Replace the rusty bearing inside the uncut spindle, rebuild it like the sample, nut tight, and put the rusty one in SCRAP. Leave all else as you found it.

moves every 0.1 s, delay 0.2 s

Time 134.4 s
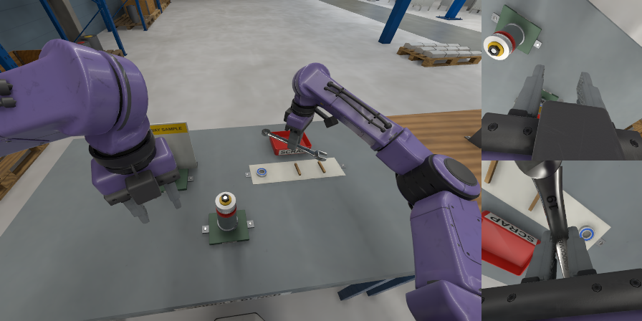C546 R543607371500600500437500422019e594574307 L465577294500600500409500458045e389542267 E493546

R449486484500532500500e476481507 L500500500500568500500
R446490483500532501500e472481508 L500500500500568500500
R444494482500532501500e470482507 L500500500500568500500e504519514
R442497481500532501500e467484506 L500501499500567500500e503512508
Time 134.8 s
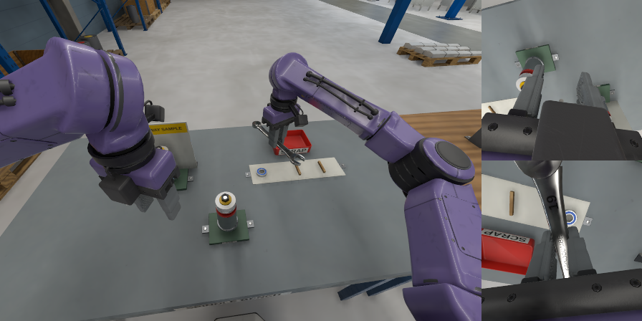C546 R526601366500600500413500451019e587567310 L465577294500600500407500536045e389550273 E493546

R443498481500532500500e464484505 L500500499500560500500e501505503
R444499481500531500500e463485504 L500500499500550500500
R450501482500527500500e467488502 L500500500500532500500e500502501
R459504484500522501500 L500500500500516500500
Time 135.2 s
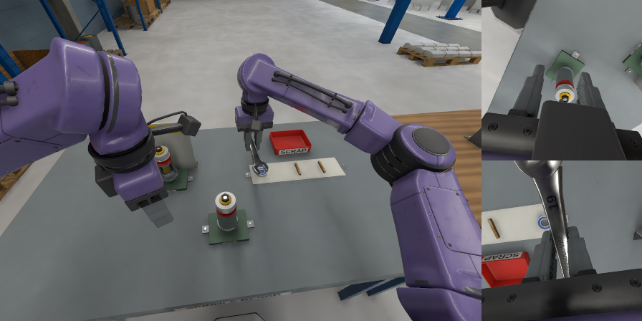C546 R507600360501600500401501487019e576560312 L465577294500600500458500591045e390555277 E493546

R473510484500515501500
R485514484500509501500
R495516485
R499515488500502500500
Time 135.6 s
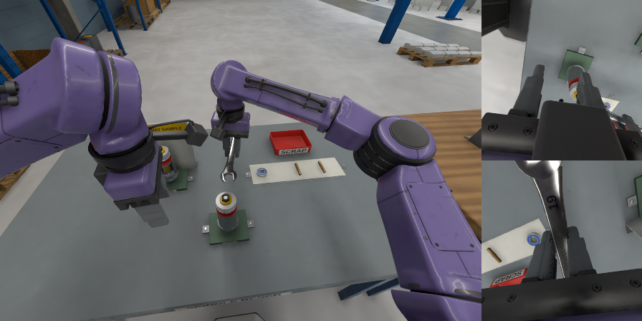C546 R494602354500600500401500513019e567557313 L465577294500600500478500597045e391555277 E493546

R500510492
hold
hold
hold
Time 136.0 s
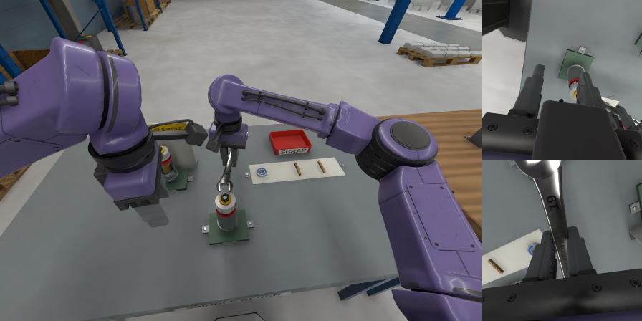C546 R493607350500600500401500515019e568558313 L465577294500600500477500597045e390555277 E493546

hold
R501499497
R501499494
R501499492e505502500
R501499493
R501499494
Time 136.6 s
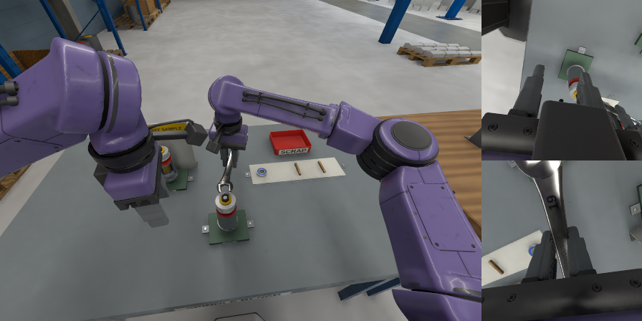C546 R493607349500600500401500515019e568558313 L465577294500600500477500597045e390555277 E493546

R501499495
R501499496
R501499495500499500500
R501499495
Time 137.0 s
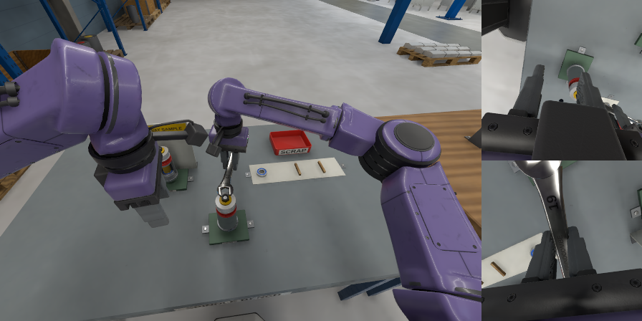C546 R493607347500600500401500516019e570559313 L465577294500600500477500597045e390555277 E493546

R501499494
hold
hold
hold
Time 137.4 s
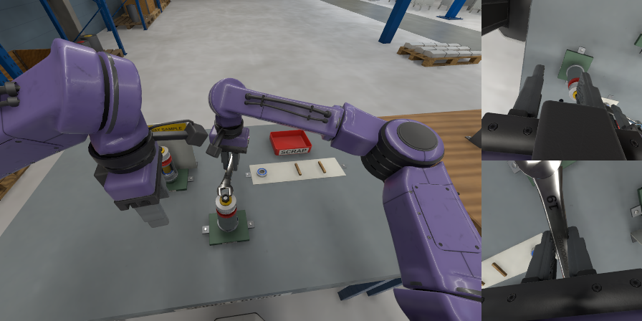C546 R494607346500600500401500517019e571558312 L465577294500600500477500597045e391555276 E493546

hold
hold
R501500498
R502499495
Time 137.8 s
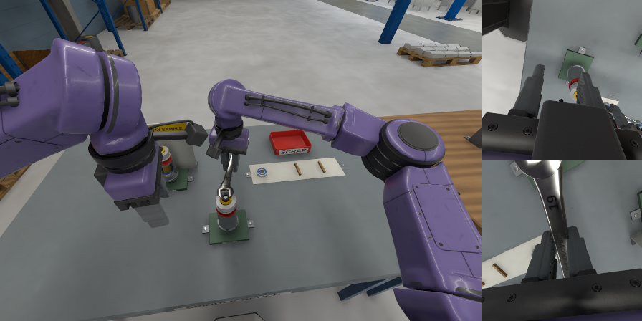C546 R494607346500600500401500516019e571558313 L465577295500600500477500597045e390555277 E493546

R502499492
R502499491
R498500494500495500500
R495500497500491500500
